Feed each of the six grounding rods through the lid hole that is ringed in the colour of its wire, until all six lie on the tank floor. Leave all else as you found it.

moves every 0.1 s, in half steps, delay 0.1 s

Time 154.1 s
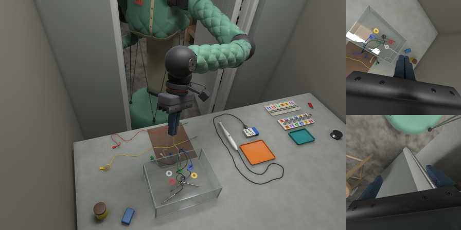C547 R413753583504599484597492478110e438730711 L506634355495589456432465436001e583622474

hold
hold
hold
hold
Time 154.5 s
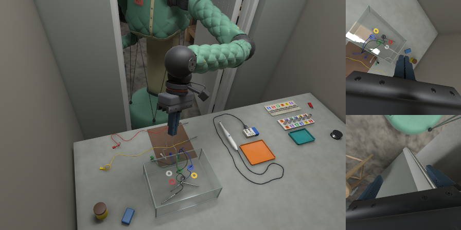C547 R413753583504599484597492478110e438730711 L506634355495589455432465436001e583622474

hold
hold
hold
hold
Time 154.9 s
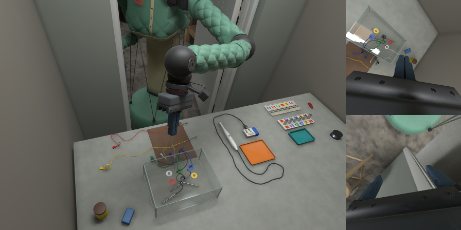C547 R413753583504599484597492478110e438730711 L506634355495589455432465436001e583622474

hold
hold
hold
hold
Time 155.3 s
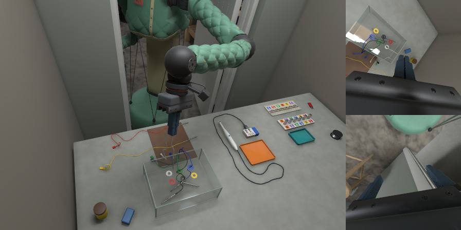C547 R413753583504599484597492478110e438730711 L506634355495589455432465436001e583622474

hold
hold
hold
hold
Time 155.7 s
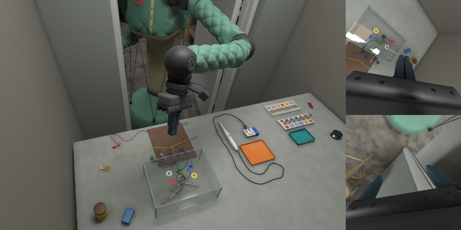C547 R413753583504599484597492478110e438730711 L506634355495589455432465436001e583622474

hold
hold
hold
L486498502
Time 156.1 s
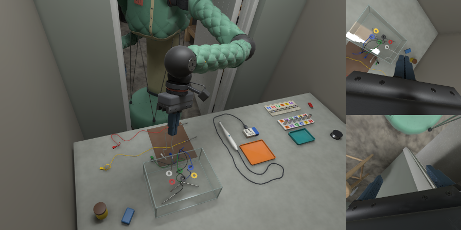C547 R413753583504599484597492478110e438730711 L506634355495589455432465436001e583622474

L473500500
L473502500
L486502502
R500498503 L493502504
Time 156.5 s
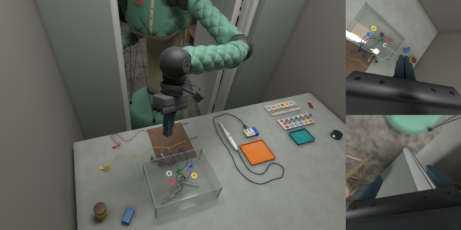C547 R413753583504599484597492478110e438730711 L502635355496589456432465436001e580622473

L498500504
L501500504
L501502504
L506504503
